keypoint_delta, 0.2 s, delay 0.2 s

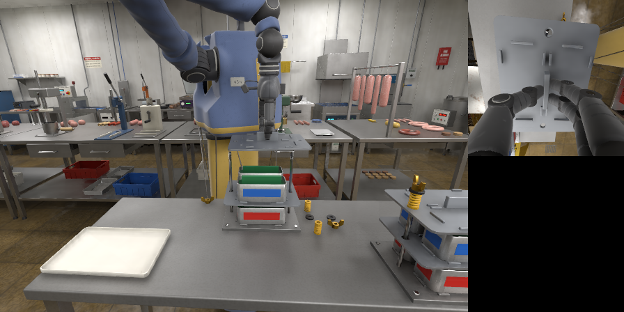R 106 170 758, 0 100 5, 7 -5 100, 4, tips 0 -14 175, 15 13 177, -15 13 177. Base. Camera 485, -1 31 95, 100 2 0

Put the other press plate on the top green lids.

R479518500500501506499501497t500520489i500484493m500484493 B500500500
